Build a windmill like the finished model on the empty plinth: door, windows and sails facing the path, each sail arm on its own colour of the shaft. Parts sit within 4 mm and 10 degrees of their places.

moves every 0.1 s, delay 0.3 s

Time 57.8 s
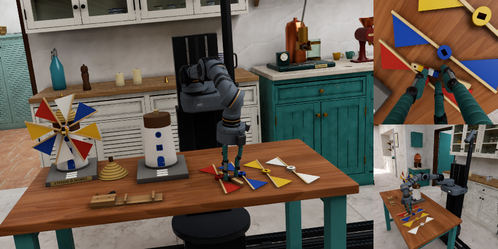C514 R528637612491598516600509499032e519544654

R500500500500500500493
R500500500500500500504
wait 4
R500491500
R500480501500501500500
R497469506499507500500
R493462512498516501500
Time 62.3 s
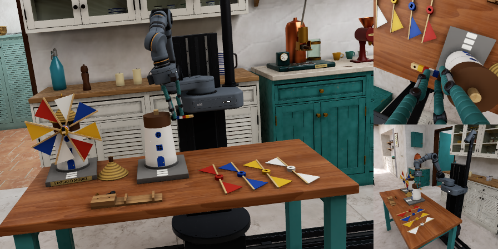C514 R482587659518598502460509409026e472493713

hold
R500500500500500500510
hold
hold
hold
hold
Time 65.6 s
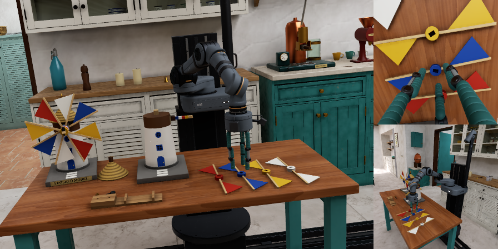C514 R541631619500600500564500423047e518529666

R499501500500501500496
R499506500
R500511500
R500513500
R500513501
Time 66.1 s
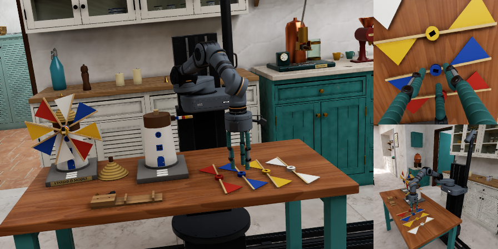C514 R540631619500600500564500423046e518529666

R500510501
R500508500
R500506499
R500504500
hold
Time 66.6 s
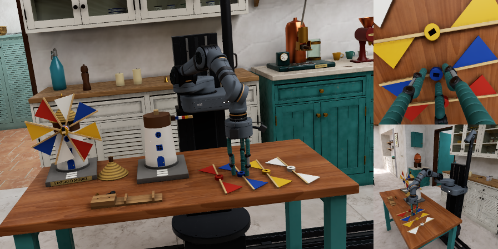C514 R540638619500600500564500423043e518533665

hold
hold
R500500500500499500481
hold
hold
hold
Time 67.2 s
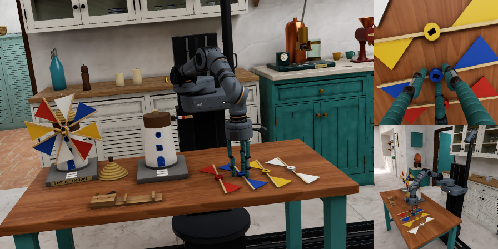C514 R540639619500600500564500423043e519534664

hold
hold
hold
hold
R500490500
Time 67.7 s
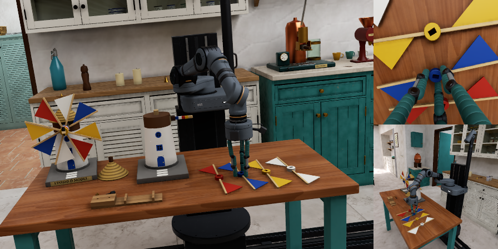C514 R540639619500600500565500424030e519534664

R499479501500500502500
R496469508500498510500
R492464516500496520500
R489462523499495530500
R486461528500493536500
R484461530501493540500
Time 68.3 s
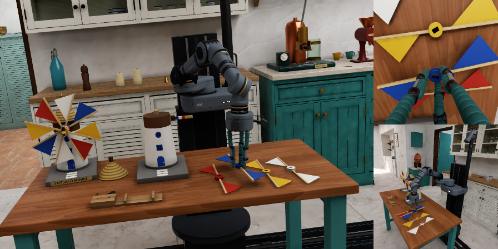C514 R539629622491600499566506425030e520528667

R482462531501494541500
R480466533502494541500
R476470537503495541500
R474474538503496541500
R474475538504497540500e536532506
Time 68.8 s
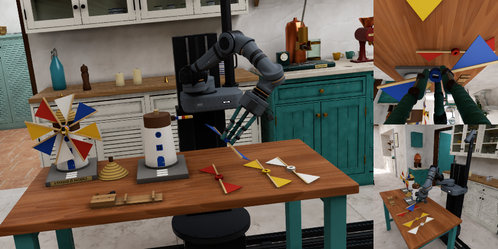C514 R530609637432573493557547433030e543521676

R475477536504499537500
R477480532503499531500
R480485524503500520500
R484491515502501509500
R490496508500501503500
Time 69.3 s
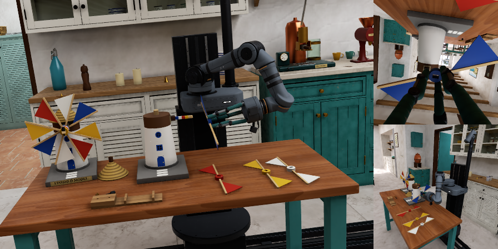C514 R516595656401512490515577438030e563534681

R497499503
hold
R500500500
hold
hold
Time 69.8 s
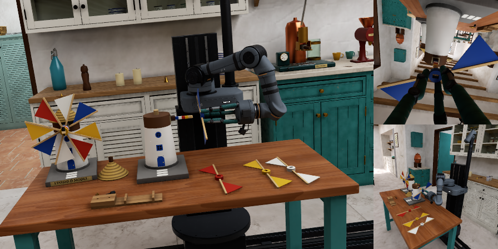C514 R510592662401498490505579439030e565538682

hold
hold
R499500500
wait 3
R488500499499500500500
R477500499
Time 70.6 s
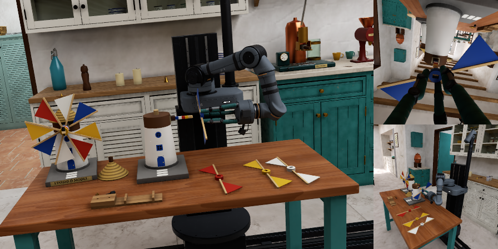C514 R509592662401498490505579439030e565538681

R480499500499500500500
R491499500
R496500499
R494500499
R488500499
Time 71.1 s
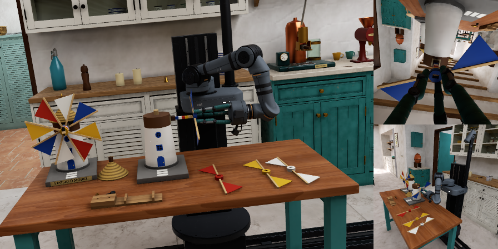C514 R502591662401498490505578438030e560537680

R484500499
R483500499
R483499499
R482499499
R482500498
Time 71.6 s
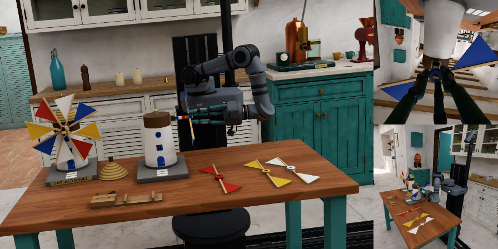C514 R497591661401498490505578438030e557537679

R482500498
R483500499
R488500500
R494500499
hold
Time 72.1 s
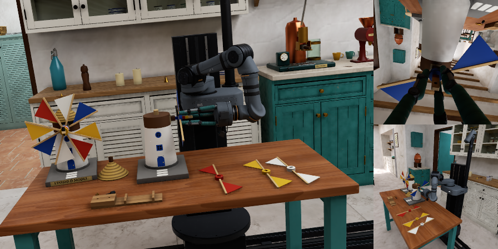C514 R487591660401498490505578438030e550535677

R499500500
hold
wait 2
R500500500500500500514
hold
hold
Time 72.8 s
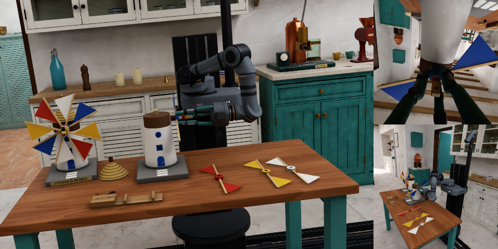C514 R484591660401498490505578438030e548535676

hold
hold
hold
hold
hold
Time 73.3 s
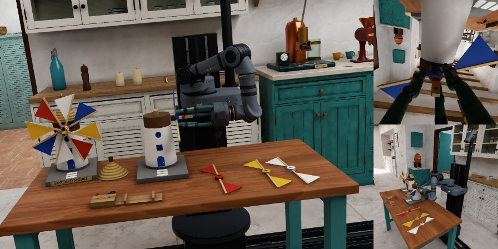C514 R484591660401498490505578438044e548535676

R510500501500500500504
R522500502
R536501503
R545501503500500499500
R554502504502500495500
R559504505506500491500
R561506505510499483500
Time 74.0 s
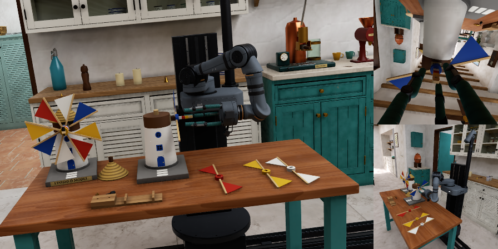C514 R496591661401498490505578438048e554536678

R561508505514498475500
R561510503515496471500
R560513498515495471500
R558518487515493471500e491486503
R554523476514492471500
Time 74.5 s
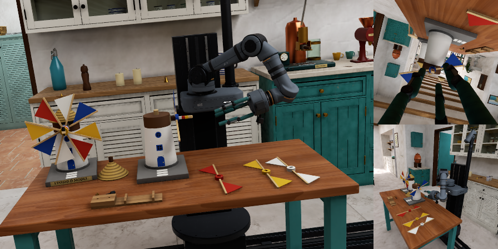C514 R529594664405530490531583453048e567527688

R547526467513491470500
R543528460512490470500
R541529457510489469500
R540528455508488469500
R539527455507487469500
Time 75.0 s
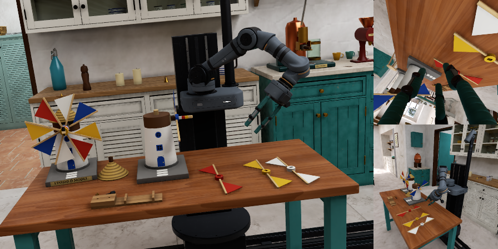C514 R559606654436576494576563483048e564520688

R538528455505487469500
R533529459503489474500
R527529465501492480500
R518526477500495488500
R508521488500498494500
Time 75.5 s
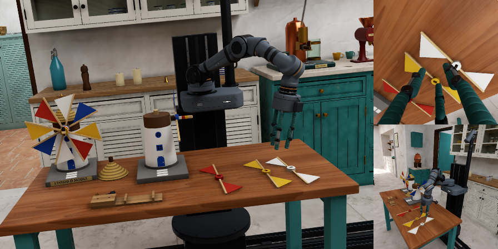C514 R581621632485599499598515510048e554527674

R502512495
hold
hold
R500500500
R500501500499500500496
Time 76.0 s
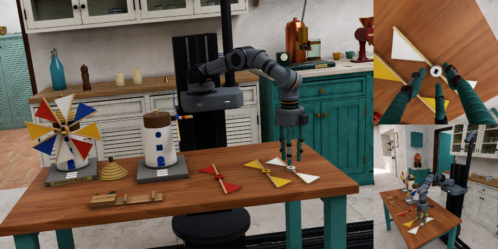C514 R588631624500600501599500517048e553538667

R500506499
R499510499
R499513499
R500513500
R500510500500501499500
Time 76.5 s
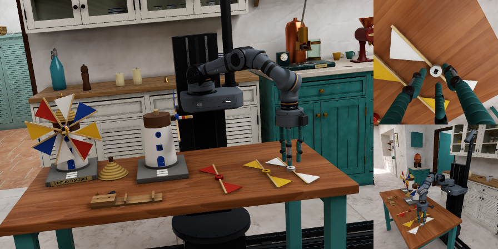C514 R588633624500600500599500517044e553538667

R500508500
R500506499500500500500
R500503499
R500501500
R500501500500500500481
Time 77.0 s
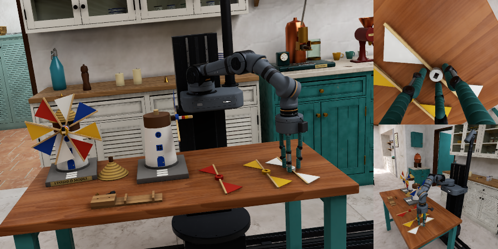C514 R588639624501600500599499516044e553541666

R500500500
hold
hold
hold
hold
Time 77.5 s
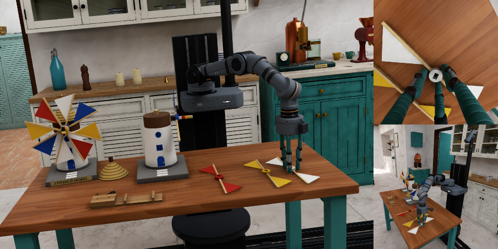C514 R588639623500600500599500516036e553542666

hold
R500500500500500500494
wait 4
R499491501
R496482503500499501500
R485475510499496505500
R473473519500492512500e497475514
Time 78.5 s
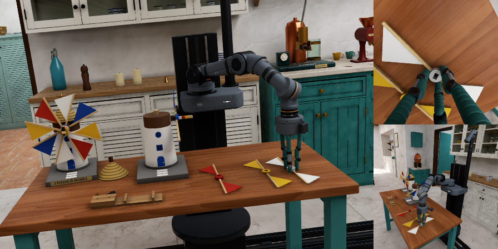C514 R588639624500600500599500516030e553542666

R463471527501486522500e509478518
R456469531503480531500
R454468531506478536500
R453468531508478538500
R451469531511480538500
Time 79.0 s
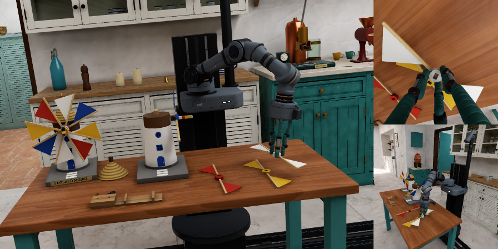C514 R574625632478598497592521532030e552530672

R451469531513482538500
R450470530516485538500
R449472528517487538500
R447474526519490538500
R446476524520493537500
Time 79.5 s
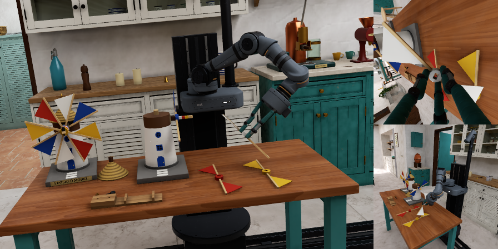C514 R548608648424564491543560568030e565525682

R448478521518496533500
R452481517515498526500
R462487512510499516500
R474493507505500507500
R487497504
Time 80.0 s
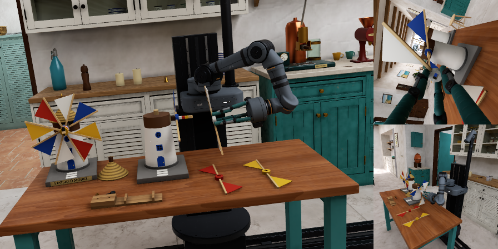C514 R519595660401508490494546589030e573533682

hold
hold
hold
R488500499
R478499498
R481499498
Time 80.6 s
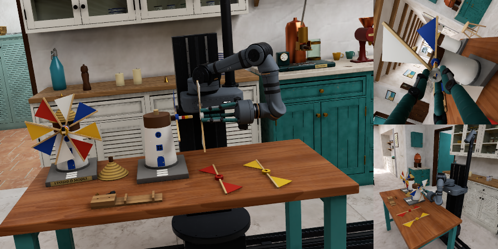C514 R509592663401498489490539592030e570536679

R491499499500499500500
R496499500
R494500499
R487500499
R483500499
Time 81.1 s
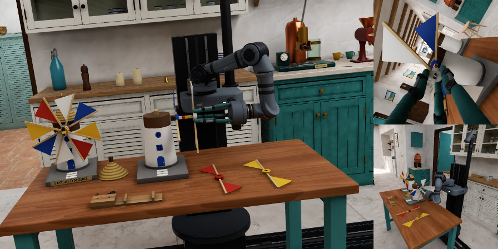C514 R502591662401498489489539592030e566535677

R482500499
R481500498
R481499498
R482499498e484499497
R488500499
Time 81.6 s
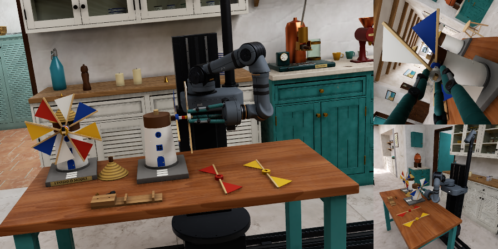C514 R495591661401498489489539591030e562534675

R493500500
R498500500
hold
hold
R500500500500500500514
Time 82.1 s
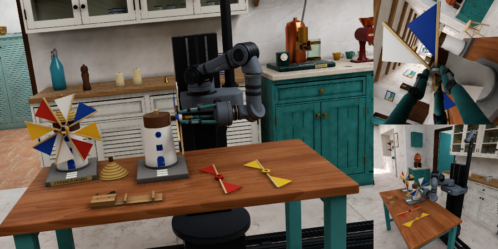C514 R487591660401498489489539592030e556534673

hold
hold
hold
hold
hold
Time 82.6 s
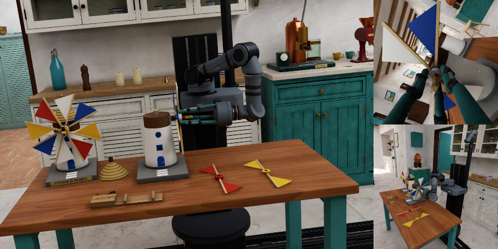C514 R487591660401498489489539591038e556534673

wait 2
R510500501500500500504
R522501502
R536502502
R545504502500500497500
R551510499500501486500
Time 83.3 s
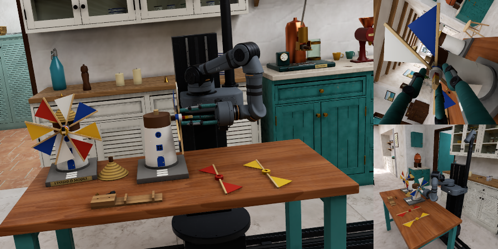C514 R490591660401498489489539591047e557534674

R550517494500501475500
R538524484501501470500
R525530473501501468500
R513530460500501464500
R505525450500502460500
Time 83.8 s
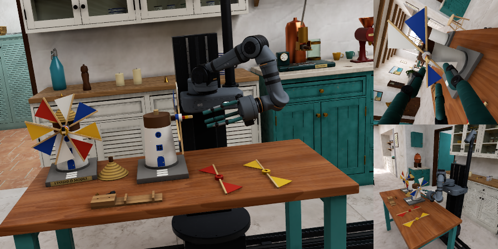C514 R516597660403523490500539592048e567528682

R498521445501503458500
R494520444501503459500
R492521446501502460500
R492524451501502461500
R493529462500503466500
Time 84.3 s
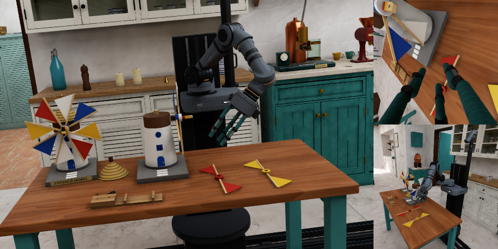C514 R521611636441580495528526593048e543514676

R494534474500503473500
R497531487499501483500
R497523495499500492500
R499512499499500497500
R499504499
